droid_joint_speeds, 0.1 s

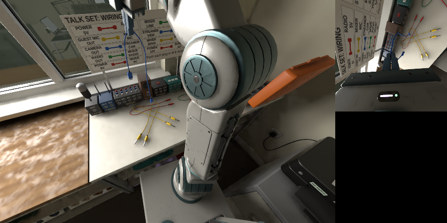R joints 19 3 35 64 -3 90 76, 500 103 438, 40 9 -91, -80 -47 -39, 2. Torso joints 320. Base. Camera -2 125 548, 62 -21 -75, -32 -95 0

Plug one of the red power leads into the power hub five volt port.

[0.00, 0.00, 0.00, 0.00, 0.00, 0.00, 0.00, 1.00, 0.000, 0.000, 0.000, 0.00]
